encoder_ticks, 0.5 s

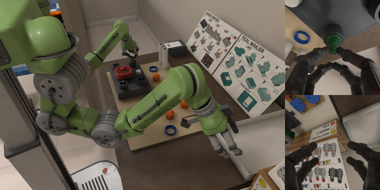R joints 39 -23 86 76 131 132 41, 447 -491 314, 44 -36 -82, 62 78 -1, 60, tips 18 -38 147, 18 38 147, -18 38 147, -18 -38 147. L joints 18 -11 59 68 25 -110 -34, 554 405 144, 35 31 -88, -66 75 1, 8, tips 18 14 146, 18 -10 146, -18 -5 146, -18 6 146. Torso joints 677. Base. Camera 64 -731 839, 33 69 -65, 88 -47 -6
2488,1784,3027,2918,3543,3551,2520,60,18,-38,147,18,38,147,-18,38,147,-18,-38,147,2258,1922,2722,2826,2332,792,1657,8,18,14,146,18,-10,146,-18,-5,146,-18,6,146,677,0,0,2048

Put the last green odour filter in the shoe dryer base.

2488,1785,3027,2918,3543,3551,2520,60,18,-38,147,18,38,147,-18,38,147,-18,-38,147,2258,1920,2703,2825,2317,823,1646,0,19,5,142,18,3,140,-18,9,140,-18,-6,140,677,0,0,2048
